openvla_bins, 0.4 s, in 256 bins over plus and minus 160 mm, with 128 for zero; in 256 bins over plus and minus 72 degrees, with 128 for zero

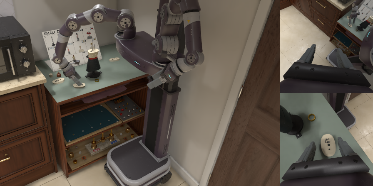R -427 -87 1861, 47 63 61, 24 58 -78, 73. L 61 -54 1208, -73 40 56, 32 -52 79, 69. Base. Camera 1884, 7 -81 -58

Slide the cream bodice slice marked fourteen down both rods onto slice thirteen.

130 147 141 128 128 128 199 128 128 128 128 128 128 188 128 128 128
